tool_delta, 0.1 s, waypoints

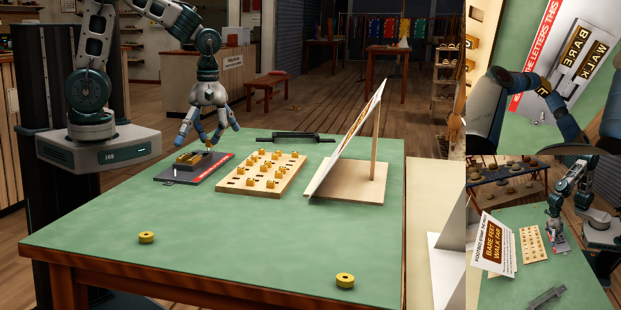R -66 315 1319, 1 100 0, -76 0 65, 15, tips 0 -18 158, 116 0 145, 0 16 158, -116 0 145. Base. Camera 400, 0 27 96, 100 0 0

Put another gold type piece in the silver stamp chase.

R511515503500501466485t500502499i500500500m500497498r500500500 B500500500
